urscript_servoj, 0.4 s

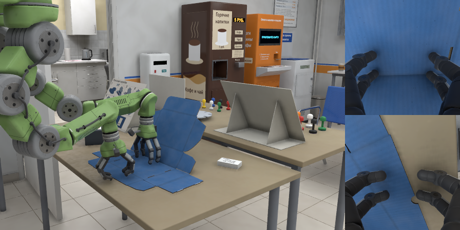R joints -23 -43 64 81 136 118 -1, 370 -97 9, 11 -3 -99, -95 29 -12, 44, tips 18 -31 131, 18 30 131, -18 30 131, -18 -30 131. L joints -22 32 6 62 136 125 68, 567 -3 17, -1 0 -100, 1 100 0, 85, tips 19 51 147, 18 -51 147, -18 -51 146, -18 52 146. Torso joints 698. Base. Camera -209 -1155 510, 61 76 -22, 78 -62 0
servoj([-0.3958, -0.7588, 1.1120, 1.4094, 2.3739, 2.0553, -0.0117]) # right
rq_move(165) # right
set_thumb([0.018, -0.031, 0.131]) # right
set_index([0.018, 0.030, 0.131]) # right
set_middle([-0.018, 0.030, 0.131]) # right
set_ring([-0.018, -0.030, 0.131]) # right
servoj([-0.3876, 0.5610, 0.1063, 1.0776, 2.3789, 2.1853, 1.1860]) # left
rq_move(83) # left
set_thumb([0.019, 0.051, 0.147]) # left
set_index([0.018, -0.051, 0.147]) # left
set_middle([-0.018, -0.051, 0.146]) # left
set_ring([-0.018, 0.052, 0.146]) # left
set_torso([0.698])
set_base([0.000, 0.000, 0.0000])

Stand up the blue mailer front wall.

servoj([-0.3515, -0.7726, 1.1221, 1.4132, 2.3853, 2.0506, -0.0870]) # right
rq_move(153) # right
set_thumb([0.018, -0.034, 0.132]) # right
set_index([0.018, 0.033, 0.133]) # right
set_middle([-0.018, 0.034, 0.132]) # right
set_ring([-0.018, -0.034, 0.132]) # right
servoj([-0.3717, 0.6516, 0.0506, 0.9519, 2.4276, 2.1488, 1.1928]) # left
rq_move(84) # left
set_ring([-0.018, 0.050, 0.147]) # left
